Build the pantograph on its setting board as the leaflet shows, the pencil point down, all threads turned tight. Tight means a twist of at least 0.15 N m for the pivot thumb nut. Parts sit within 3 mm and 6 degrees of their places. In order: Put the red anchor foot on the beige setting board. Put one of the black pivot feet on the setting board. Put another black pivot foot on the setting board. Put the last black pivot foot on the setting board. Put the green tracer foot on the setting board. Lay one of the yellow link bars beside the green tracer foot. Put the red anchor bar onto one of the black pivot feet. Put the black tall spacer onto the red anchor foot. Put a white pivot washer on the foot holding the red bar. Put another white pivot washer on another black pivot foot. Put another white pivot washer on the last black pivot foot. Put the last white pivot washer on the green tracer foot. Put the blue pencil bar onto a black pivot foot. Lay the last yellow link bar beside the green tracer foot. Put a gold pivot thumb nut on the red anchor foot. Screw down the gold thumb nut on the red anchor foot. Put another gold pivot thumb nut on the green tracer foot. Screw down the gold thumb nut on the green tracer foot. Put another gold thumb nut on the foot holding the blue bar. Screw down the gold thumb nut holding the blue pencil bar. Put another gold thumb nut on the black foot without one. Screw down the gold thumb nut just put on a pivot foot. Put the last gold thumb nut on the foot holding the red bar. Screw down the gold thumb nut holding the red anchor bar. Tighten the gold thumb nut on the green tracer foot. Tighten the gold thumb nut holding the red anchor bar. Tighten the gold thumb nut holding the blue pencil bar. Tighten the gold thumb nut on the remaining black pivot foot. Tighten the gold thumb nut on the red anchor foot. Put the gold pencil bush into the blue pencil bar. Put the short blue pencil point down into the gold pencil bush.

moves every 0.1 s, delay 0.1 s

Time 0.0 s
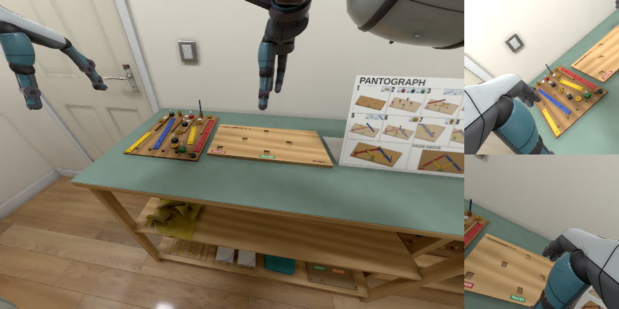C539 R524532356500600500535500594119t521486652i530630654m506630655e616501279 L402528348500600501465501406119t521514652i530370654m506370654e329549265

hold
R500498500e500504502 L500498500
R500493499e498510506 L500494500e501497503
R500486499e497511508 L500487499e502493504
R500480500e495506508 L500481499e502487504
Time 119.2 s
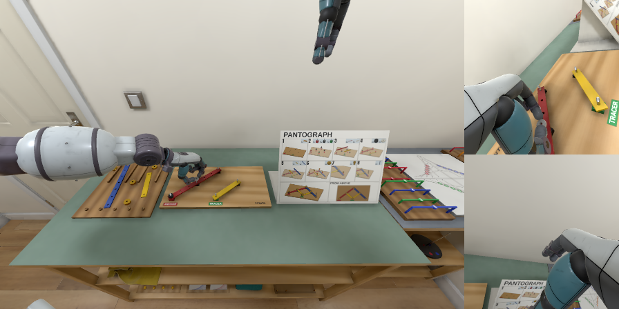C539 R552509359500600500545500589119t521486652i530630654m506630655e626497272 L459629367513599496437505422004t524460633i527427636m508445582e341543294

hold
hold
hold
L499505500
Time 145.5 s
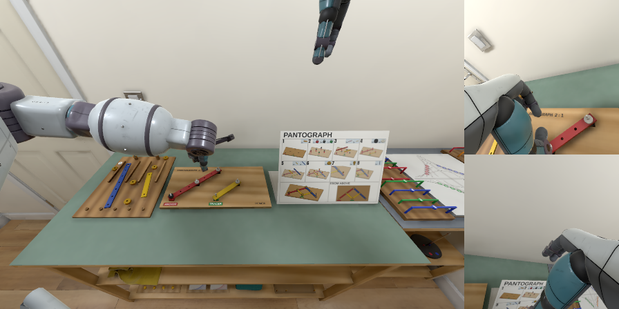C539 R552509359500600500545500589119t521486652i530630654m506630655e626498272 L457613373498600506560506420011t524464633i526420635m509446593e366534323

L428500511499487501500e457508458
L428499512499486500500e460507457
L428500511499486500500e465508458
L428500511500487500500e469506459
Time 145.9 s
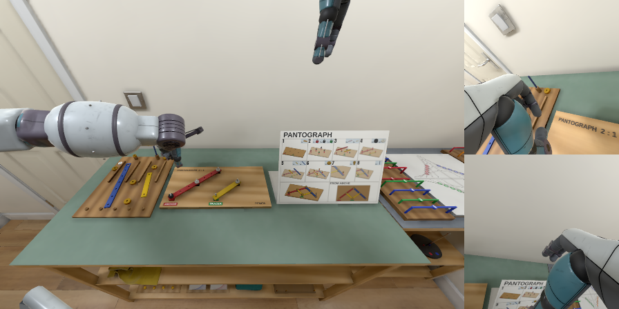C539 R552509359500600500545500589119t521486652i530630654m506630655e626498272 L428613378498600503574504433011t524464633i526420635m509446593e350537306

L429500511500487500500
L429500511500487500500
L428500512499486500500
L428501511499487500500
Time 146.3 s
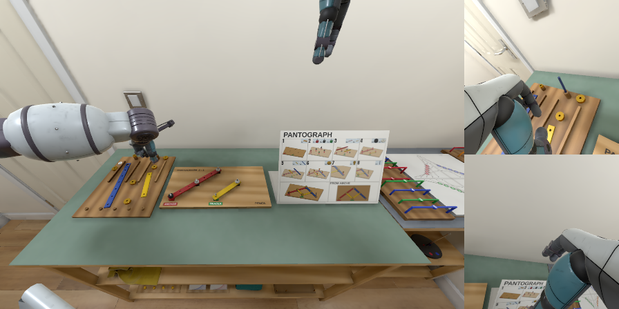C539 R552509359500600500545500589119t521486652i530630654m506630655e626497272 L399612382498600502585503448011t524464633i526420635m509446593e339540291

L430502511500487500500
L433507511500488500500
L439513510500488500500
L457519507500492500500
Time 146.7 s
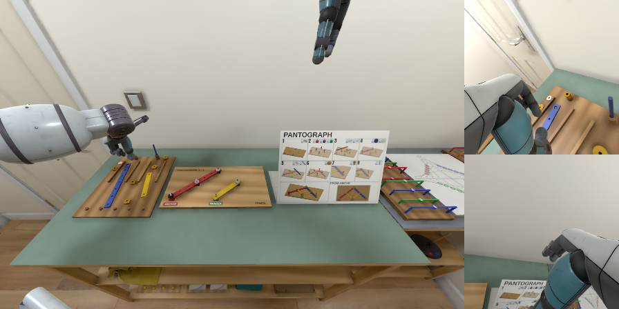C539 R552509359500600500545500589119t521486652i530630654m506630655e626497272 L372615386499600500593501463011t524464633i526420635m509446593e335542281

L475521504501495501500
L491515502
hold
L501500500500500500500
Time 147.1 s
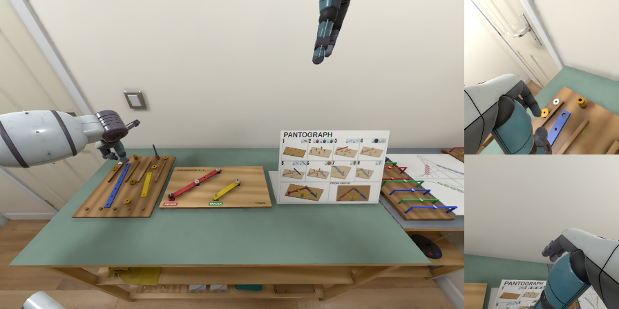C539 R552509359500600500545500589119t521486652i530630654m506630655e626497272 L365621386498600501594502467011t524464633i526419635m509446593e334542280

hold
hold
Lt505498501i499495503m500500502
Lt531484502i499476510m499501518
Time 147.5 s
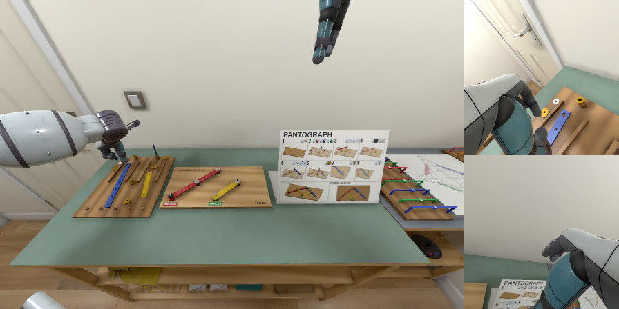C539 R552509359500600500545500589119t521486652i530630654m506630655e626497272 L365621387498600501594502467011t525464634i526419636m509446593e334542281

Lt553462494i501443508m497464555
Lt555442477i508419488m497400553
Lt530432462i509430475m499374518
Lt498440461i511460476m501404483
